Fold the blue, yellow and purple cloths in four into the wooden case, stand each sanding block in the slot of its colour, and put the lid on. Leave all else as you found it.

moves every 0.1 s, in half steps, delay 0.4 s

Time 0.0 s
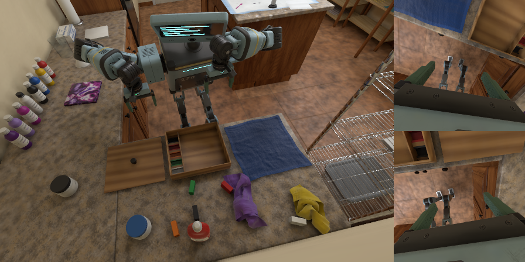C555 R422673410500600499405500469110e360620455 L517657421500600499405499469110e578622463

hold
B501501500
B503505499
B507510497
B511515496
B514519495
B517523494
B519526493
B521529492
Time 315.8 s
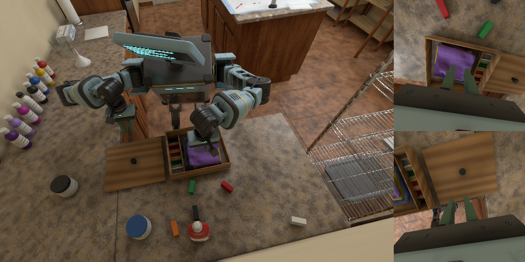C555 R412669372500598483402497482022e345643409 L497671345495600506402497481022e554635392

L541500518500490500500 B503503476
L543500517501492498500 B503503476
R501500498 L540500513501492498500 B502502477
L538500513500490500500 B502502477
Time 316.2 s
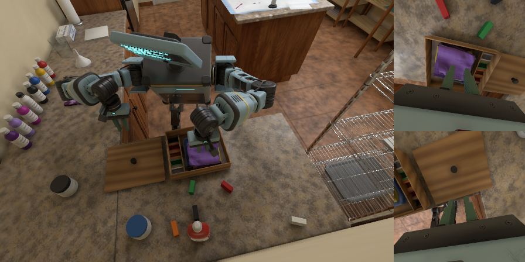C555 R405669375499598483401497490022e341643417 L496671345495600506402496480022e558636387

L537498517500490500500e539500519 B502502477
L538500516500492500500e537498520 B502502478
L538500513500492500500 B503502479
L535500513502492501500 B503503479
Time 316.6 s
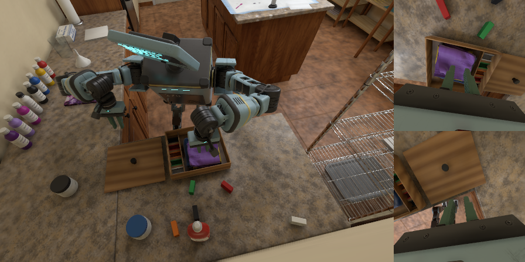C555 R399669379497598483400497497022e338643426 L497671345496600506402497480022e561637383

L533500512500492500500 B502502480
L532500511500492500500 B501502481
L528498513500494500500 B502502483
L526500512501494498500 B502502484
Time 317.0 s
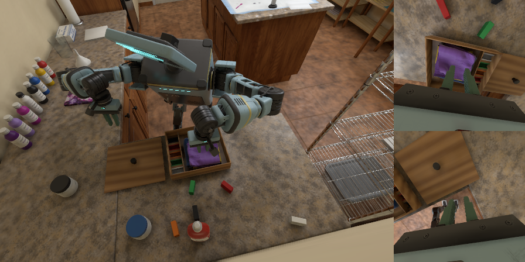C555 R393669382496598483400497503022e336643431 L497671345495600506402497480022e562637380

L527502507501494498500 B502501485
L524500508500494500500 B501501486
L520498510500494500500 B501501487
L518500509 B501501489
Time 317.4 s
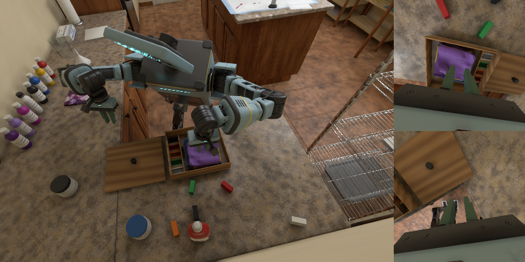C555 R389669386495598483400497509022e334643438 L497671345495600506402496481022e564638376

L516502505500498500500 B501501491
L513500502500496500500 B501501493
L509498504 B501501494
L505500504 B500501495
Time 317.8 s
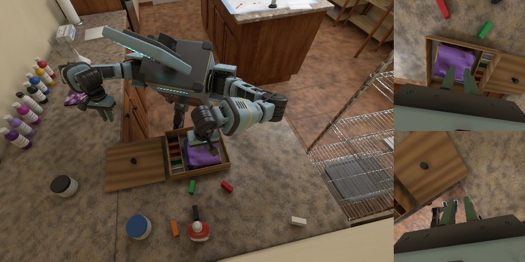C555 R385669389495598483401497513022e333643445 L496671345496600506402497481022e565640373

L504500501
hold
hold
hold
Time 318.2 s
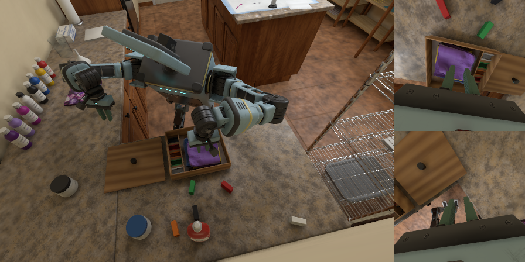C555 R384669390494598484401497515022e332643447 L496671345496600506402497481022e565640372

L494506485498504499518
L487512470497510498500
L479518455497516498500
L473524443494520498500
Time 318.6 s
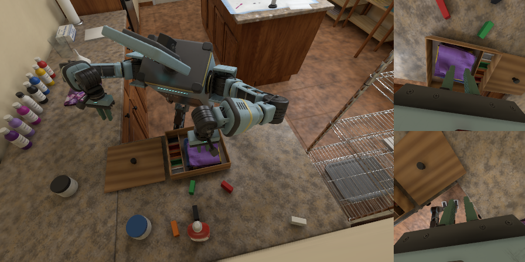C555 R384669390494598484401497515022e332643447 L497671345496600506402497481022e565640372

L471528439494522498500
L471532439494522498500
L474540444494520498500e461508481
L477548453497518498500
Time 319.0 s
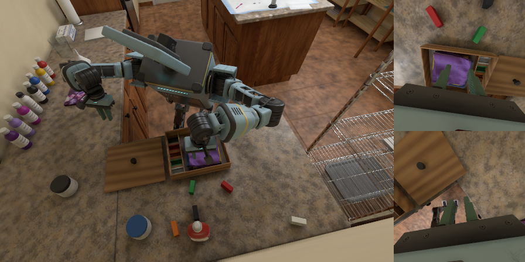C555 R384669390494598484401497515022e332643447 L493674337498600504401498490040e561641370

L480556460498516499500
L482560467497514500500
L486550475499510502500
L490534483499508502500
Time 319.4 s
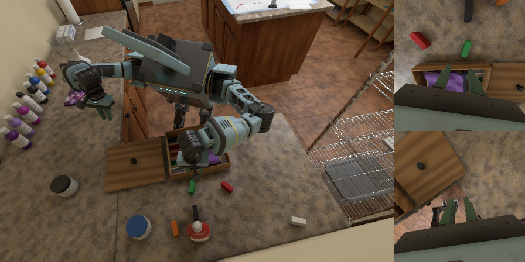C555 R384669390494598484401497515022e332643447 L487682324500600501400500506040e552643365

L496518492
hold
hold
hold
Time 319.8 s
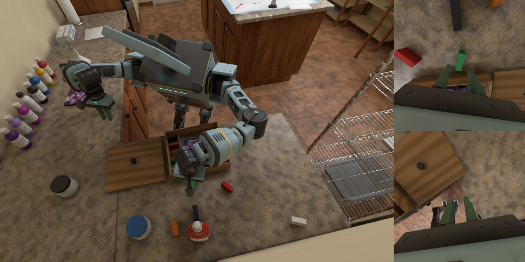C555 R384669390494598484401497515022e332643447 L484694318500600500401500516040e546649361

L500506500
L499516502
L499526502501498498500
L498534499
L498536499500498500500e501510498
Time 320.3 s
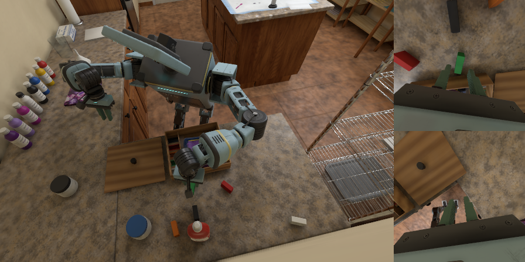C555 R384669390494598484401497515022e332643447 L484695317500600500401500517040e546650361

L499536502e503506500
L500526500502498501500e501510498
L500520500
L500510500
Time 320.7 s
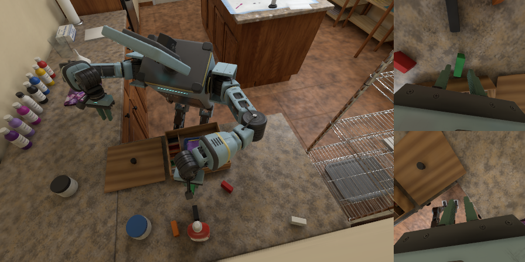C555 R384669390494598484401497515022e332643447 L483701317501600500401501516040e546653360

hold
hold
L500500500500500500496
hold
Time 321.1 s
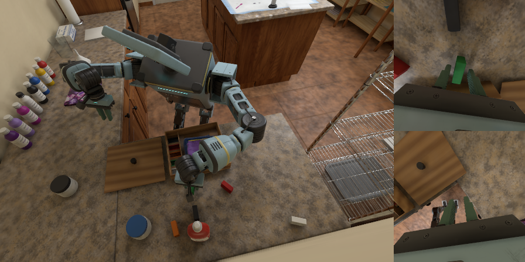C555 R384669390494598484401497515022e332643447 L483707317500600501401500515040e546654360

hold
L500500500500500500496
hold
L500500500500500500496
hold
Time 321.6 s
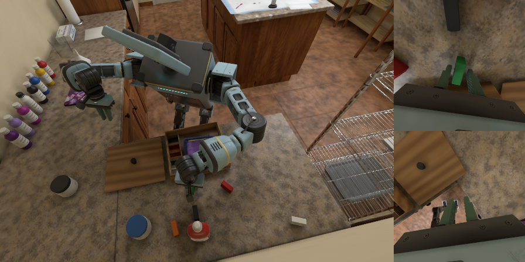C555 R384669390494598484401497515022e332643447 L483707317500600501401500515036e546655360

L500500500500500500496
hold
L500500500500500500496
hold
